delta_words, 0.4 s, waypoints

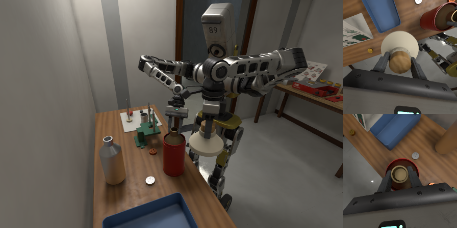R 18 492 714, -13 82 -56, -97 0 22, 41. L 128 333 493, 0 100 0, 22 0 98, 55. Base. Camera 753, 0 48 88, 100 -1 0

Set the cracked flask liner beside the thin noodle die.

R up 22 close 10 L up 1 close 10 B500500500
